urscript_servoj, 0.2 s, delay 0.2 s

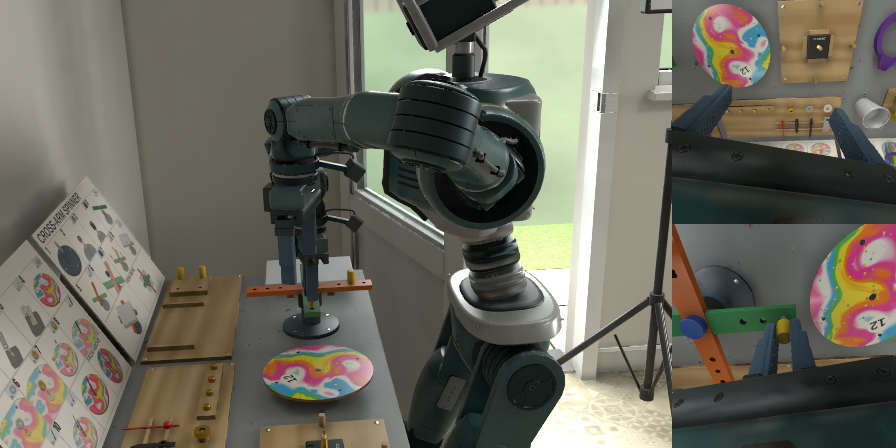R joints 73 24 -91 124 72 -93 90, 300 -36 944, 1 0 -100, -17 98 0, 14. L joints 138 60 -124 133 -67 82 -131, 318 229 1108, 0 0 -100, 27 96 0, 110. Torso joints 454. Base. Camera 321 1279 1507, -5 -95 -31, -100 7 -3
servoj([1.2772, 0.4120, -1.5800, 2.1591, 1.2639, -1.6148, 1.5674]) # right
rq_move(222) # right
servoj([2.4148, 1.0465, -2.1675, 2.3140, -1.1709, 1.4351, -2.2938]) # left
rq_move(0) # left
set_torso([0.454])
set_base([0.000, 0.000, 0.0000])

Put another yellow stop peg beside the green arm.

servoj([1.2608, 0.4131, -1.5971, 2.1508, 1.2376, -1.6007, 1.5627]) # right
rq_move(254) # right
